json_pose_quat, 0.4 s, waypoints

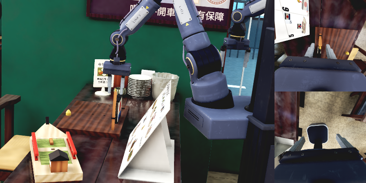R 368 -85 1059, 0 0 -100, 0 -100 0, 110. L 286 485 946, 0 -1 -100, 34 94 -1, 40. Base. Camera -1474 885 1433, 93 -26 -26, -25 -97 8
{"right": {"position": [0.368, -0.085, 1.059], "rotation": [0.000, 1.000, 0.000, -0.001], "gripper": 0.110}, "left": {"position": [0.286, 0.485, 0.946], "rotation": [0.001, -0.174, -0.985, 0.003], "gripper": 0.040}, "base": [0.000, 0.000, 0.000]}

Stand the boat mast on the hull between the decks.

{"right": {"position": [0.367, -0.085, 1.059]}, "left": {"position": [0.285, 0.485, 0.919], "rotation": [-0.002, -0.174, -0.985, 0.001], "gripper": 0.000}}
